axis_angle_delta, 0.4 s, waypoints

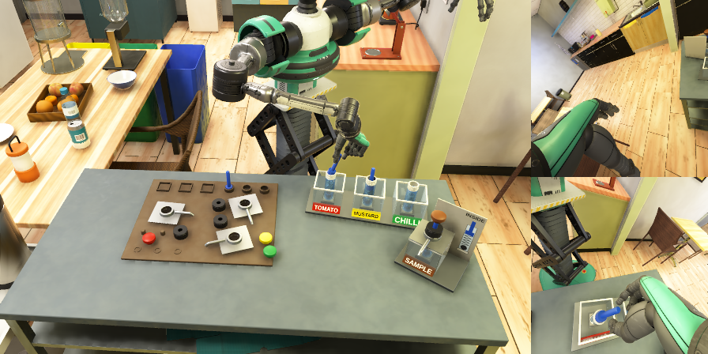R 420 -233 189, -18 -19 -96, -5 98 -19, 16, tips 15 25 124, 15 68 125, 6 43 74, -10 41 65, -21 39 60. L 381 400 464, 0 0 -100, -100 0 0, 96, tips 15 12 123, 21 -106 124, 4 -106 125, -13 -107 122, -28 -104 102. Base. Camera 1083 -1080 985, -59 49 -64, 65 76 -1

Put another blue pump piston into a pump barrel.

right position: -0.3 0.0 0.2; rotation: -0.45 0.89 -0.09 0.4; gripper: 1.5; thumb: 0.0 0.1 0.0; index: 0.0 0.0 0.0; middle: 0.0 0.0 0.0; ring: 0.0 -0.1 0.1; little: 0.0 0.0 -0.1
left position: 0.0 0.0 0.0; rotation: 0.18 -0.94 0.29 0.1
base: 0.0 -0.1 0.0
